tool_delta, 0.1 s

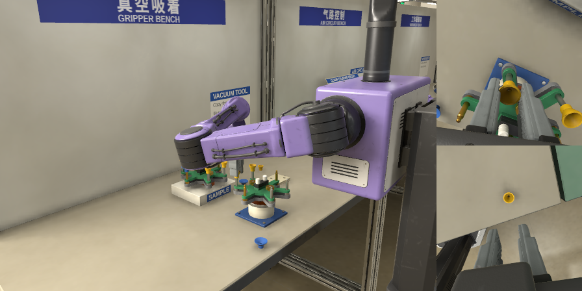R 646 389 1475, 0 100 0, 81 0 58, 24. L 50 429 1130, 0 100 0, 52 0 85, 25. Base. Camera 585, -1 29 96, 100 3 0

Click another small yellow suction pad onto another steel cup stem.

R500500500 L500500498500500500475 B500500500
